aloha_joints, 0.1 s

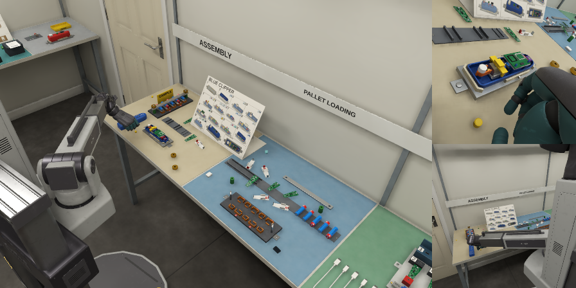R joints -41 79 164 -37 -87 121, 606 329 864, 16 5 -98, 32 -95 0, 5, tips 17 30 104, 18 65 105, 7 36 86, -9 31 79, -18 32 70. Torso joints 682. Base. Camera -373 -975 2065, 61 45 -65, 59 -81 -1
[-0.720, 1.379, 0.164, -0.653, -1.524, 2.108, 0.06, 0.017, 0.030, 0.104, 0.018, 0.065, 0.105, 0.007, 0.036, 0.086, -0.009, 0.031, 0.079, -0.018, 0.032, 0.070, 0.682, 0.000, 0.000, 0.000]

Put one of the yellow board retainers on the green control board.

[-0.707, 1.353, 0.179, -0.656, -1.495, 2.112, 0.06, 0.017, 0.030, 0.104, 0.018, 0.065, 0.105, 0.007, 0.036, 0.086, -0.009, 0.031, 0.077, -0.018, 0.033, 0.071, 0.682, 0.000, 0.000, 0.000]
